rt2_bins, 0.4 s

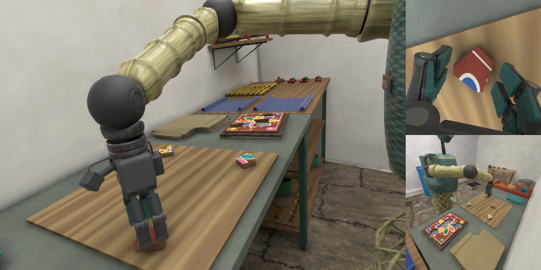R 612 275 56, 0 0 -100, 77 -64 0, 67. Base. Camera 328 579 344, 41 -86 -31, -91 -38 -13

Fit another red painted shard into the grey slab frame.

0 127 128 120 128 128 126 103 128 128 128
